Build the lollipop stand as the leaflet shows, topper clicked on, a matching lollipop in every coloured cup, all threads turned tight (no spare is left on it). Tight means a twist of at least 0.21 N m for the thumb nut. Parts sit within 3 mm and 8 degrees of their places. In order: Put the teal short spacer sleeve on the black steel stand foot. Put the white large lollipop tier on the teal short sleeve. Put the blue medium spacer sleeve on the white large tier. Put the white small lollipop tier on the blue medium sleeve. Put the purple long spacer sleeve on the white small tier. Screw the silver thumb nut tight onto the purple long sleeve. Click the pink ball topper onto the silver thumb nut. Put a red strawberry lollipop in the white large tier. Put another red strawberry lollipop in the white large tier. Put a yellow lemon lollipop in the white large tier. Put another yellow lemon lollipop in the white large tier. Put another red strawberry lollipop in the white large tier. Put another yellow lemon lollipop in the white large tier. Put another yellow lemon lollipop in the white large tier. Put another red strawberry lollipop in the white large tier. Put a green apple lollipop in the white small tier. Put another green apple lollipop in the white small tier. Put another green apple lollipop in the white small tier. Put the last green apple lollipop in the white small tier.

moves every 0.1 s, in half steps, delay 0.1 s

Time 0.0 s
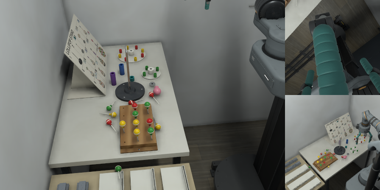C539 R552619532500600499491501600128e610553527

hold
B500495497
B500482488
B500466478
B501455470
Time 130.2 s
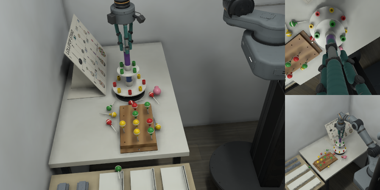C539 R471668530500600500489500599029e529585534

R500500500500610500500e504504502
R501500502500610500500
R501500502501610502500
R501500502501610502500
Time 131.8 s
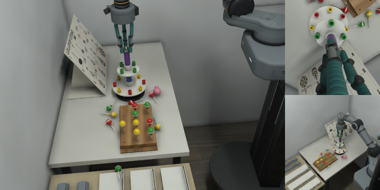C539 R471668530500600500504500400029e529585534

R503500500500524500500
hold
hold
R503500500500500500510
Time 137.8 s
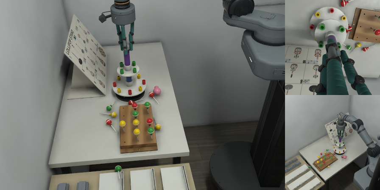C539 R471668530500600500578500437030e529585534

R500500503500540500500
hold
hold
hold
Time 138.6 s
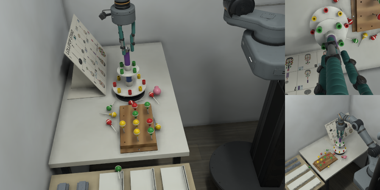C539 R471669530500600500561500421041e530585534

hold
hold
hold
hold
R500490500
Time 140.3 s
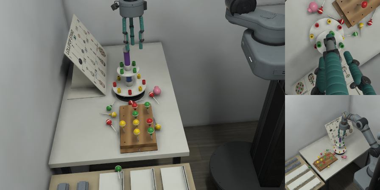C539 R481663528500599488514488402052e538578539

R533534494491536494500
R532540497491536494500
R533546498491534494500e517510520
R534552503490534493500
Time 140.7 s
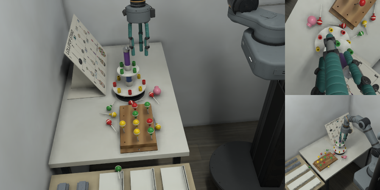C539 R488671527500598482486482403052e542577542

R533558506490534493500e498498514
R531564505490536493500e478480501
R531568502491536491500e472488498
R534574503493534490500e471508504
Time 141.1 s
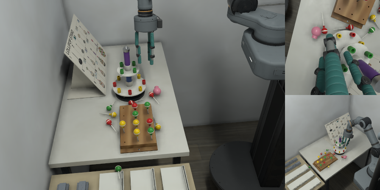C539 R495684528500597475460477411052e541576545

R535576504493534490500e470522509
R532578504493534490500e469536515
R527578503493532490500e472544520
R523570501493526490500e477542519
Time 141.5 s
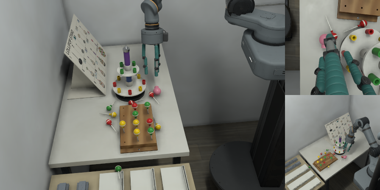C539 R502701529500595469437476426052e535581547

R518556502495522493500e479540515
R513538501497516495500e481524508
R507524500
R500510497500504500500
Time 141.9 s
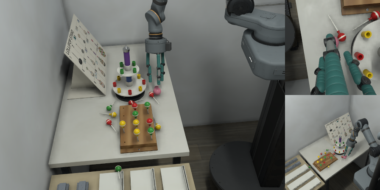C539 R505712529500594466426477437052e530589550

R502502499500502500500
hold
R500500500
hold
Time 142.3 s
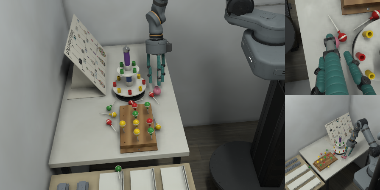C539 R505713529500594466425477438052e529590551

R498508497
R499518496
R500534490
R498544487
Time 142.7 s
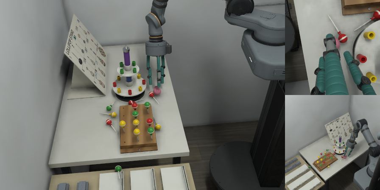C539 R505717528500594466425478438052e527593550

R498544484
R498538487
R500526493
R500514497
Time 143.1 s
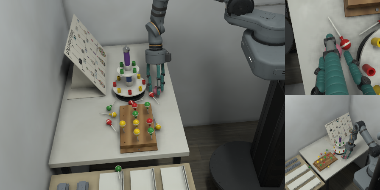C539 R505725525501594466425478438052e524599549

R499504498
hold
hold
R499504498498500501478
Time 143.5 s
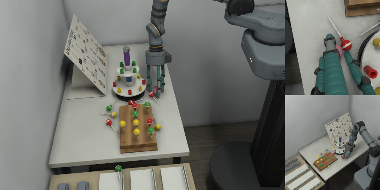C539 R505725525500594466425478438052e524600548

hold
hold
hold
hold
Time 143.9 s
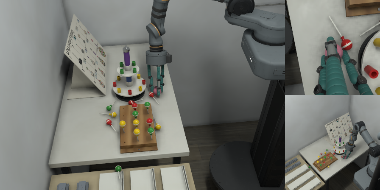C539 R505726525500594466425477438037e524601548

hold
hold
hold
hold
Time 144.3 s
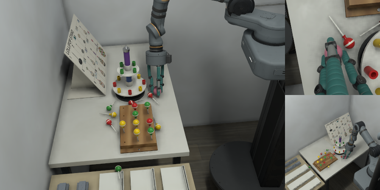C539 R505726525500594466425477438036e524601548

hold
R498494501
R498486501
R498476501500496503500
R498468501499490506500
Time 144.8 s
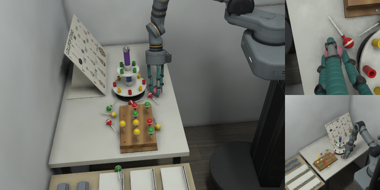C539 R505724525500594466425477438036e525600549

R498468504500480510500
R493472505498472514500
R493476505496468515500
R492478506497466517500
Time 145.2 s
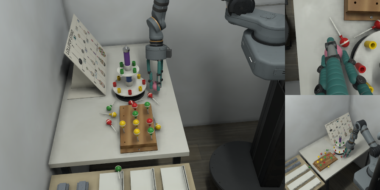C539 R503717525497593464439470427036e528594550

R492478506498466518500
R492476503498466518500
R493476505498466518500
R492476506498468518500
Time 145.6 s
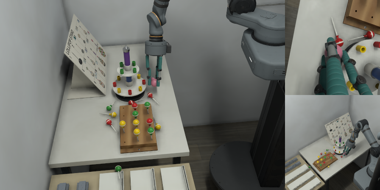C539 R502713526495593463461464416036e531591551

R492476506498468518500
R493478507500468520500
R492478506500466520500
R492476506501466519500e523496511
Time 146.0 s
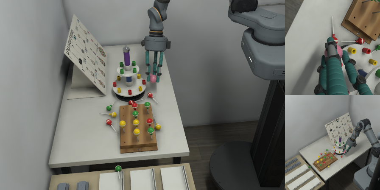C539 R501708528491591460488460409036e535588554

R492478506501468519500
R493476505500468520500
R493476505500468520500
R492478506502468520500
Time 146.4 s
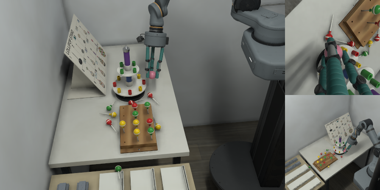C539 R499703529488590458517461410036e540587556

R492480506502468520500
R490478507502468520500
R490480507502468520500
R492480506502470520500
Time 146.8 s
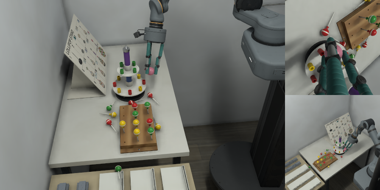C539 R497697530484589456547468418036e544585558

R492482506502470520500
R491482509502468520500
R491482509505468521500
R490482507505470521500
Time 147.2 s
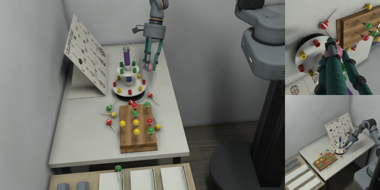C539 R495694532481587455567477429036e546584560

R492480506505470521500
R492480506503468522500
R490480507503468522500
R491482509503470522500
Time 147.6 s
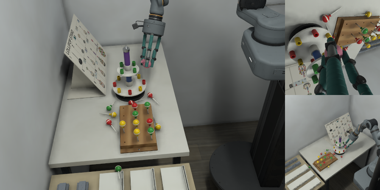C539 R493690533478586453584492446036e549583561

R490482507506470523500
R492482506506470523500
R492482506506472523500
R490480507506472523500
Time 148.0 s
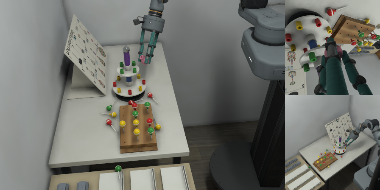C539 R491686535475584451594509467036e552583563

R491480509506470523500
R493482507506470523500
R492482506507470524500
R490482507507472524500
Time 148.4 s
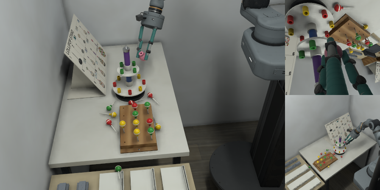C539 R490682536471582450596527489036e554583565

R490482507509472523500
R490482507509472523500e515508507
R490482507509472523500
R493482507507472524500
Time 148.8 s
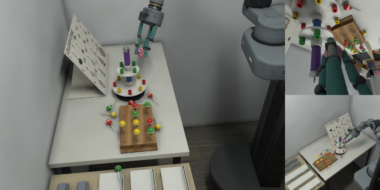C539 R487677538468580449588545514036e558584566

R493482507507472524500
R491482509510472525500
R492482506510472525500
R490482507510472525500
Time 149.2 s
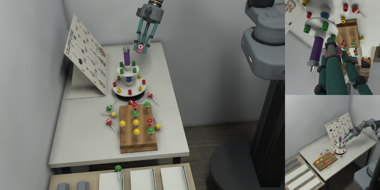C539 R486674539465577447575557533036e560584568

R490484507510474525500
R490484507510474525500
R493482507512474523500
R493482507512474523500
